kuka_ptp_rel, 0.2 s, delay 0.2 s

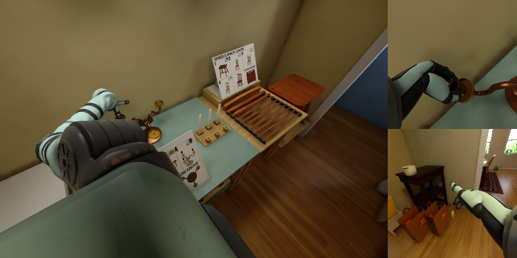R joints -28 44 44 99 55 -54 89, 277 -707 337, 74 6 -67, 8 -100 0, 0, tips 54 81 67, 19 68 88, 4 70 94. L joints -37 48 41 75 52 -64 66, 46 789 200, 1 -1 -100, -4 -100 1, 25, tips 14 -21 104, 20 -58 105, 5 -58 105. Torso joints 417. Base. Head 54 50. Camera 37 63 785, 37 52 -77, 81 -59 0

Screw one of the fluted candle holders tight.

L: PTP_REL {A1 2.06, A2 0.80, A3 2.60, A4 -8.71, A5 24.26, A6 -1.71, A7 -39.70}
L: GRIP(8.9)
L: SET_thumb({thumb_x -0.2, thumb_y -1.4, thumb_z 0.0})
L: SET_index({index_x -0.3, index_y 1.4, index_z -0.3})
L: SET_middle({middle_x 0.0, middle_y 1.3, middle_z 0.0})
